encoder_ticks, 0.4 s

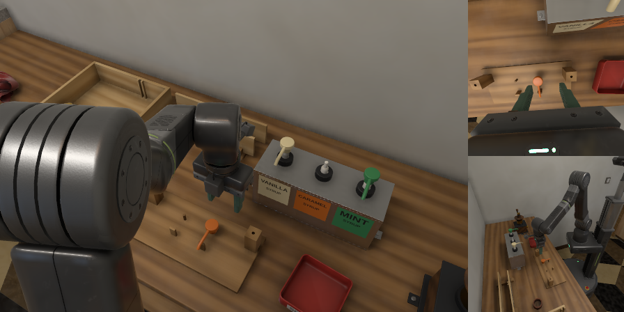R joints -41 33 88 0 59 23, 464 266 146, 0 0 -100, 32 -95 1, 54. Torso joints 449. Camera 184 -73 805, 44 48 -76, 73 -68 -1
1579,2425,3045,2043,2722,2310,54,449

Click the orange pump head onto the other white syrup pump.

1536,2477,3097,2050,2619,2356,54,449
